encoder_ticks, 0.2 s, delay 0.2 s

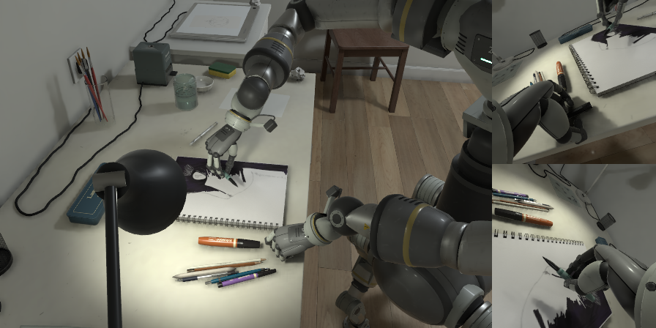R joints 45 76 -48 110 42 -45 46, 572 -368 66, 0 0 -100, 100 0 0, 5, tips 13 29 104, 20 48 106, 4 47 105, -9 36 47, -18 35 43. L joints 83 15 -101 87 40 -35 65, 564 -137 -2, -19 -27 -94, -82 58 0, 16, tips 14 -19 90, 14 -58 91, 5 -37 62, -8 -34 55, -18 -33 49. Torso joints 189. Camera 1019 331 725, -47 -64 -61, -81 59 0
2555,2910,1502,3304,2530,1540,2575,5,13,29,104,20,48,106,4,47,105,-9,36,47,-18,35,43,2994,2219,896,3035,2508,1653,2785,16,14,-19,90,14,-58,91,5,-37,62,-8,-34,55,-18,-33,49,189

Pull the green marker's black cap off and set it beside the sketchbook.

2543,2896,1498,3288,2510,1553,2579,0,16,50,95,18,37,101,4,38,100,-9,36,47,-18,35,43,2993,2219,897,3036,2506,1652,2785,0,15,-32,87,16,-46,87,5,-37,57,-8,-34,53,-17,-33,47,189
